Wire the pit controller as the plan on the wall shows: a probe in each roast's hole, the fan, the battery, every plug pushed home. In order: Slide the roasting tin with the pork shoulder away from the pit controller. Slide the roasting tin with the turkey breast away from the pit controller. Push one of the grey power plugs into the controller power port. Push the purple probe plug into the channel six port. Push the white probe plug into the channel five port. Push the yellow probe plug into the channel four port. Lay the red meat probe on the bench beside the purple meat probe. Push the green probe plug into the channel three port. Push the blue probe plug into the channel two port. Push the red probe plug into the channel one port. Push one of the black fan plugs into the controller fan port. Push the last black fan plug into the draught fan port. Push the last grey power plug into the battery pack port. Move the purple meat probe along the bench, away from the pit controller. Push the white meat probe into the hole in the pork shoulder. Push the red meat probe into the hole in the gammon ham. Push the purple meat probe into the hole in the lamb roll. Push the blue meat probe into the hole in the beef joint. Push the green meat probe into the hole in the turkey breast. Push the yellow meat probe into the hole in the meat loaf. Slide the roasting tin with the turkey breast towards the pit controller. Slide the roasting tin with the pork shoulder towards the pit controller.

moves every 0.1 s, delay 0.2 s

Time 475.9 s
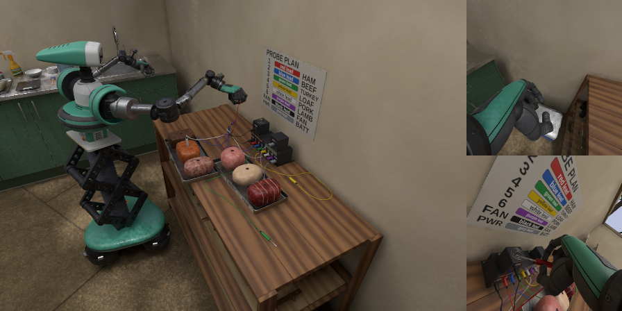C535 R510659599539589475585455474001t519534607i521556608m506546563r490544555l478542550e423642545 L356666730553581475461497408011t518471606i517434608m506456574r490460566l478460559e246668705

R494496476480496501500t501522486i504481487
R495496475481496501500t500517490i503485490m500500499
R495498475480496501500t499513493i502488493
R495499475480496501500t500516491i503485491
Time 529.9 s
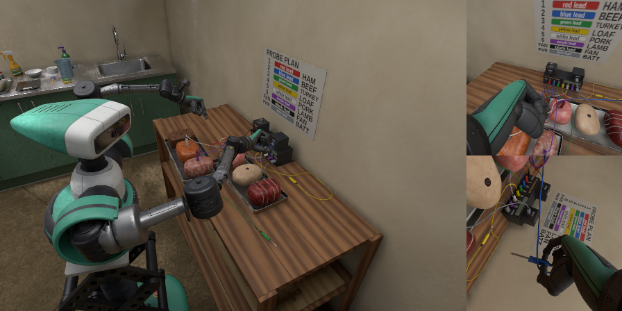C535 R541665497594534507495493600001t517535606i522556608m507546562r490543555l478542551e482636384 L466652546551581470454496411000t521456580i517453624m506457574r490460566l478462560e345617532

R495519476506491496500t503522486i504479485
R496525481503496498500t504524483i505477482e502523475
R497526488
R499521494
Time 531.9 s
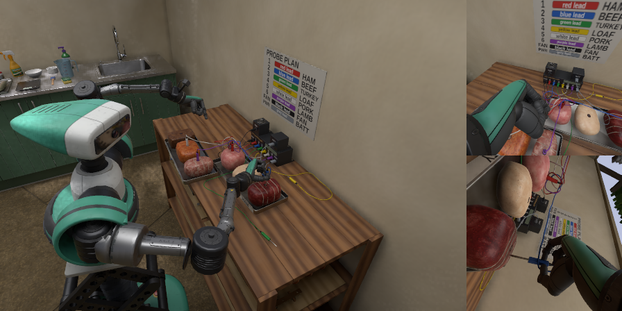C535 R537685483593527526478483596001t517535606i522556608m507546562r490543556l478542551e484657365 L467652546551581470454496411000t521456580i517453624m506457574r490460566l478462560e345617532

R500505501498500500500
Rt503515492i499485491
Rt504517490i500483489
Rt504520488i501481487
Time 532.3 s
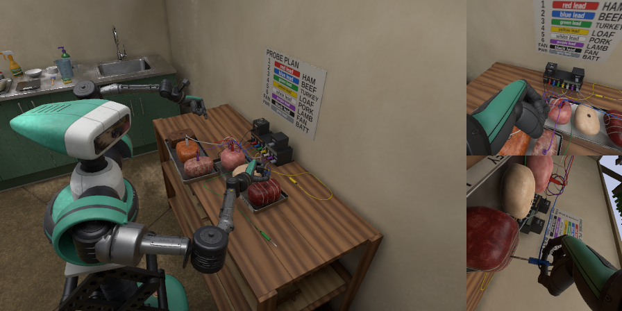C535 R537686484593527525478485596000t516535606i522556608m507546562r490543556l478542551e484656366 L466652546551581470454496411000t521456580i517453624m506457574r490460566l478462560e345617532

Rt506522486i504479485
Rt506524484i505477482
Rt507525483i506476481
R500497500
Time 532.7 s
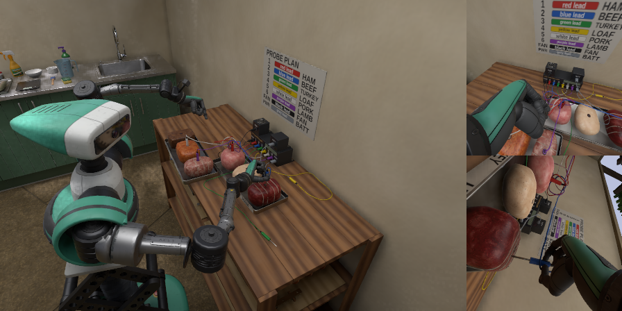C535 R537686484593527525478486597000t514536606i519556608m507546562r490543556l478542551e484656366 L466652546551581470454496411000t521456580i517453624m506457574r490460566l478462560e345617532

R500492500
R500487500
R500487500t505522486i505479485r500501500
R500491499t505518489i504482488m500500499r500501499l500501499
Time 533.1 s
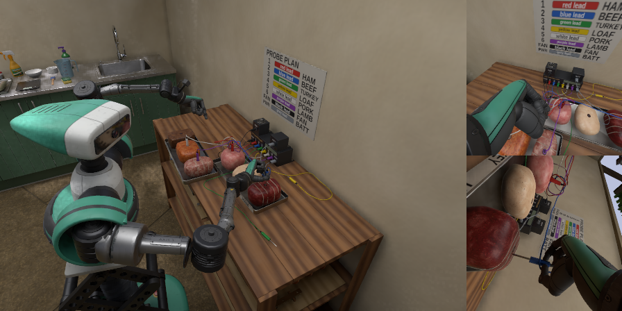C535 R537685484593528525478486597000t515536606i519556608m507546562r490543556l478542551e484654366 L467652546550581470454496411000t521456580i517453624m506457574r490460566l478462560e345617532

Rt504514493i503486492
Rt504513493i503487492
Rl501500501
R500500501
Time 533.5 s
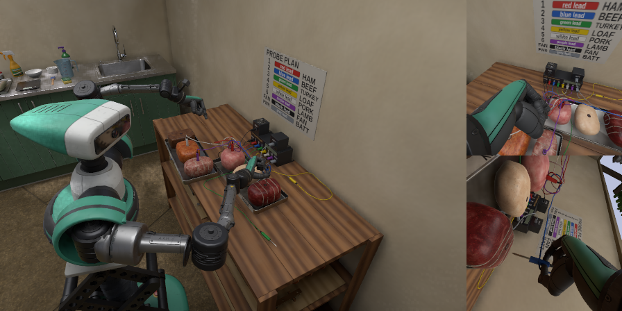C535 R537682484593528525478486597001t516535607i518556609m507546561r490544555l478542550e484653366 L466652546551581470454496411000t521456580i517453624m506457574r490460566l478462560e345617532

R499503503m500500501r500500501e500499504
R499505505
R499506505
R499505504
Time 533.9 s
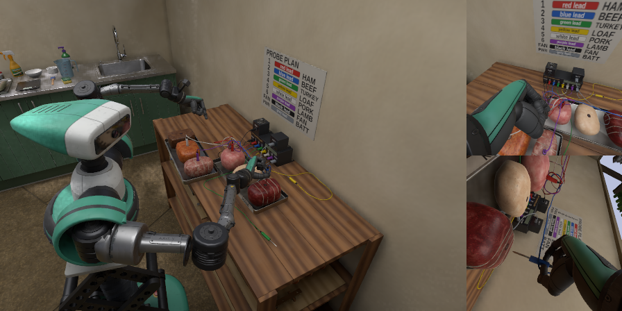C535 R537683484593528525478486597001t517535606i518556609m507546562r490544555l478542551e484653367 L466652546551581470454496411000t521456580i517453624m506457574r490460566l478462560e345617532

R499504502
R500504501
R500505500
R500505500
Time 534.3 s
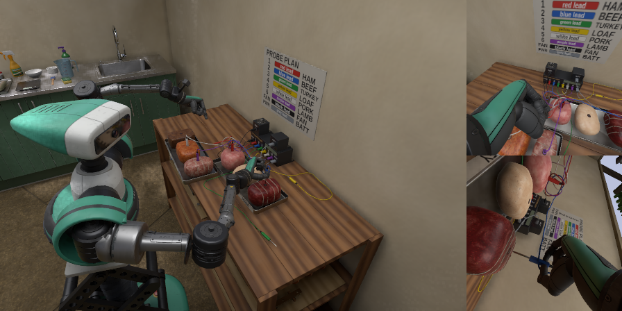C535 R537685486593528525478486597001t517535606i518556609m507546562r490544556l478542551e484655368 L467652546550581470454496411000t521456580i517453624m506457574r490460566l478462560e345617532

R500505500
R500506500499500500500t503514492i503486491
Rt503517490i503484489
Rt504519489i504481488
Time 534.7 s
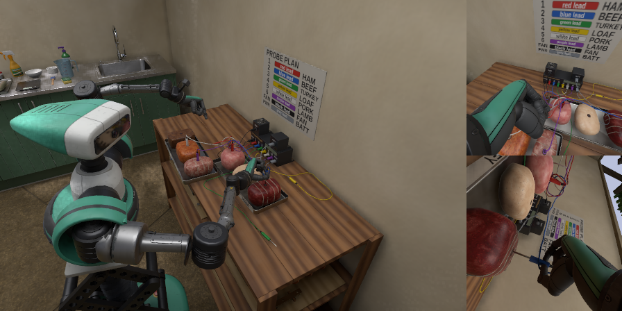C535 R537686486593527525478486596001t516535606i518556609m507546562r490544556l478542551e484656369 L466652546551581470454496411000t521456580i517453624m506457574r490460566l478462560e345617532

Rt504521487i504479485
Rt505523485i505478483
Rt505525483i505476481
R500500500
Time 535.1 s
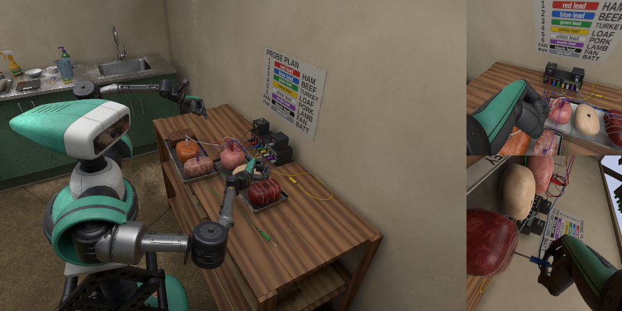C535 R537686486593527525478486597000t516535606i519556608m507546562r490544556l478542551e484656369 L466652546551581470454496411000t521456580i517453624m506457574r490460566l478462560e345617532

R500494500i506476481
R501490500
R501487500t505522486i505479485
R499492499t504518489i504482488m500500499r499500498l500500499
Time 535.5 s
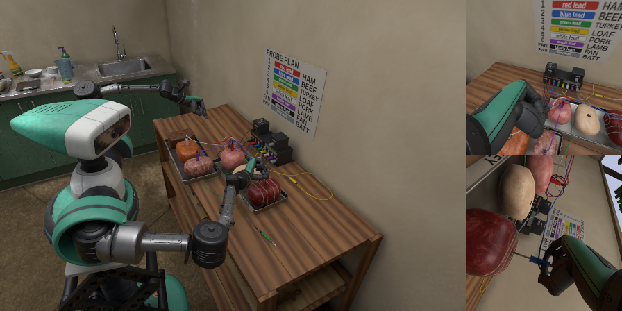C535 R537684486593528525478487597000t516535606i519556608m507546562r490544556l478542551e484654369 L467652546550581470454496411000t521456580i517453624m506457574r490460566l478462560e345617532

R499496499t503514493i503486492
Rt503513493i503487492r500500499
hold
hold
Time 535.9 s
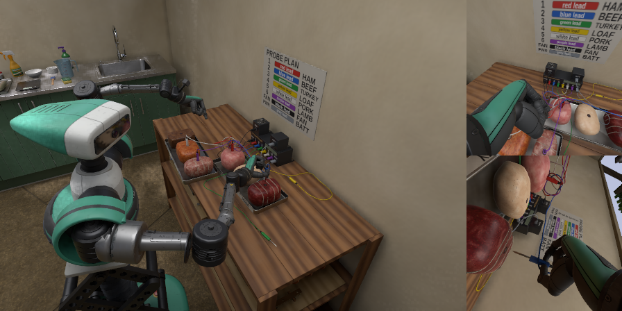C535 R537682486593528525478487597001t517535607i518556609m507546561r490544554l478542550e484653368 L466652546551581470454496411000t521456580i517453624m506457574r490460566l478462560e345617532

R500503499t502513493m500500501r500500501l500500501
R501506498
R501507498
R501506498
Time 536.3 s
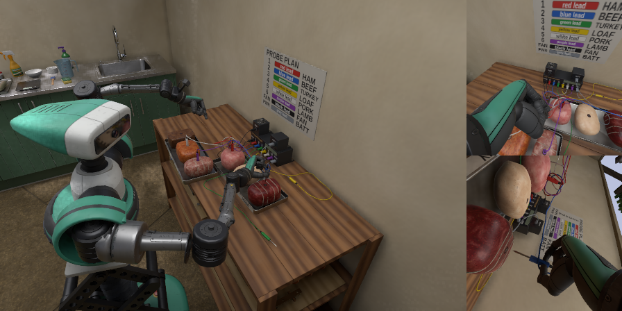C535 R537684486593528525478487597001t517535606i518556609m507546562r490543555l477542550e484654368 L466652546551581470454496411000t521456580i517453624m506457574r490460566l478462560e345617532

R500506499
R500505500500500499500
R499505501
R500505500
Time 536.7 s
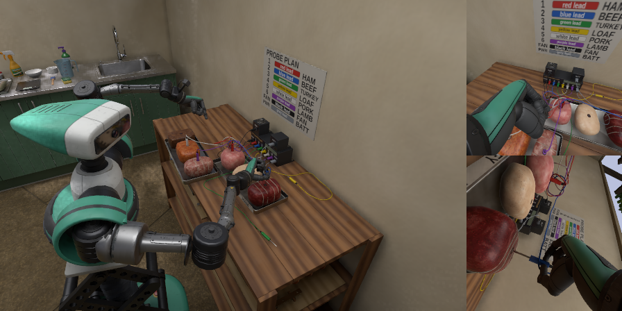C535 R537686485593527525478487597001t517535606i518556609m507546562r490544556l477542551e484656368 L467652546551581470454496411000t521456580i517453624m506457574r490460566l478462560e345617532

R500503500499500500500
hold
hold
hold
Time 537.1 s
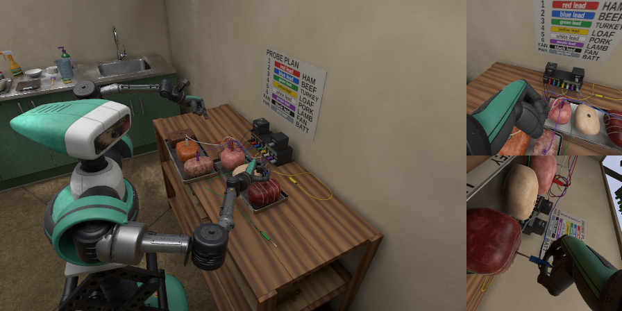C535 R537687485593527525478488597001t517535606i518556609m507546562r490544556l477542551e484656368 L467652546551581470454496411000t521456580i517453624m506457574r490460566l478462560e345617532

R498506500499500499500
R497511501497500498500e500500505
R498515501
R499515501t503514492i503486491
R499518500499500501500t504517490i504484489
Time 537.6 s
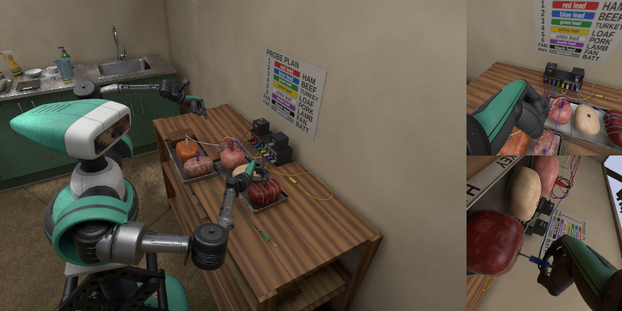C535 R536689486594526524478490597001t516535606i518556609m507546562r490544556l477542551e484656370 L466652546551581470454496411000t521456580i517453624m506457574r490460566l478462560e345617532

R500517500t504519489i504481487
R500521499t505521487i505479485
R500521499t505523485i505478483
R500514499t506525483i506476481
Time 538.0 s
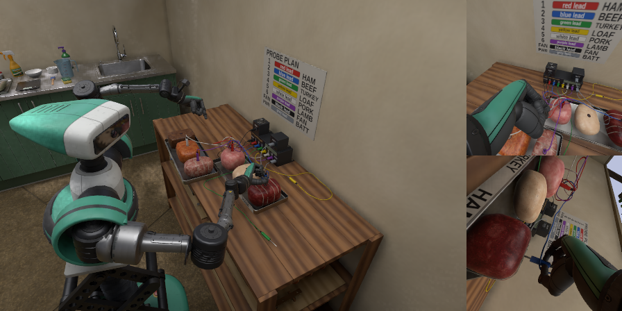C535 R536694486594526524478491597001t515535606i518556609m507546562r490544556l477542551e483660371 L466652546551581470454496411000t521456580i517453624m506457574r490460566l478462560e345617532

R499509499
R500505499
R500502499
R500501499
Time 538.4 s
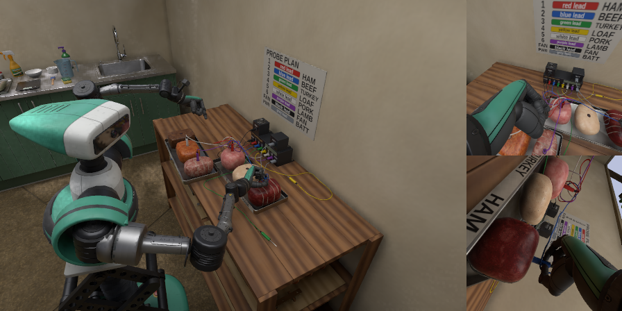C535 R536696486594526524478491597000t515536606i518556609m507546562r490544556l477542551e483661371 L466652546551581470454496411000t521456580i517453624m506457574r490460566l478462560e345617532

hold
hold
hold
Lt500500507i499491503
Lt498507527i497472504
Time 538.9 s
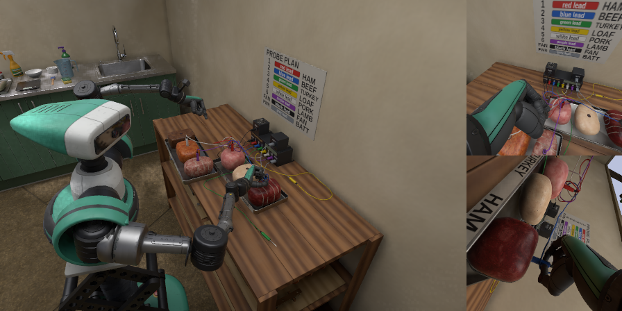C535 R536696486593527524478491597000t516536606i518556609m507546562r490544556l477542551e483661370 L466652546551581470454496411000t521456580i517453624m506457574r490460566l478462560e345617532

Lt496530542i497458503
Lt495553534i499452497
Lt496548517i500464495l501499500
hold
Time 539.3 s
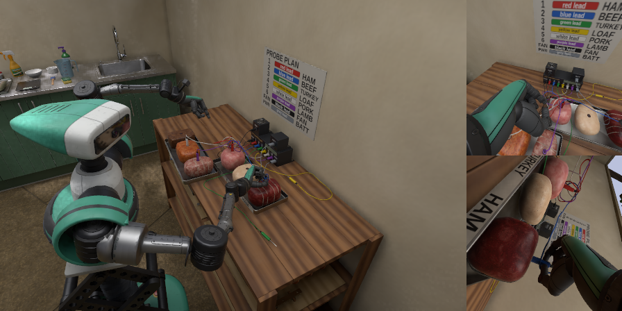C535 R536696486593527524478491597000t516536606i518556609m507546562r490544556l477542551e483661370 L466652546551581470454496411032t517482622i514414628m506457574r490460566l478462560e345617532

Lt499511498
hold
hold
Lt500501500
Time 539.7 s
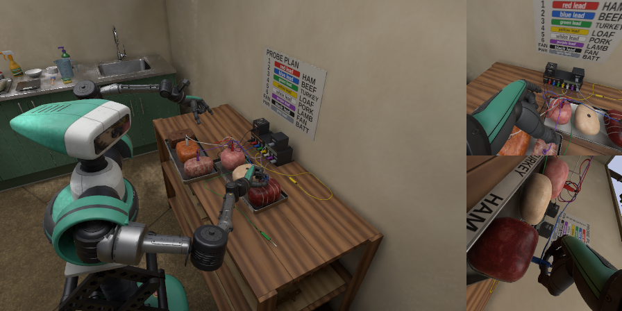C535 R536696486593527524478491597000t516536606i518556609m507546562r490544556l477542551e483661370 L466652546551581470454496411071t515512623i515395624m506457574r490460566l479461560e345617532

hold
hold
R500501500l501499500 Lt500492502i500503501
Rt504519489i504483487m500499503r500499502l501500501 Lt500488502i500508502
Rt502505498i501497496m500498507r500498506l501498504 Lt500489501i500512501e500513506
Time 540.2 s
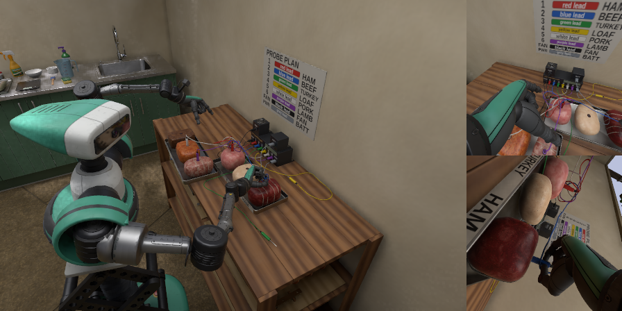C535 R536696486593527524478491597000t516536606i518556609m507546562r490544556l478542551e483661370 L466652546551581470454496411070t515511623i515395624m506457574r490460566l479461560e345617532

Rt501494501i499508499m500497509r500496507l501497506 Lt500491499i500511500e501525511
Rt502492502i499510500m499499509r500498507l501498507 Lt500492494e503530513
R499500500t502491502i499509500m500499504r500499505 Lt500490488i500508490e504527511
Rt501493500i499504500m500500502r500500502l500500502 Lt501488484i501511483e504526510
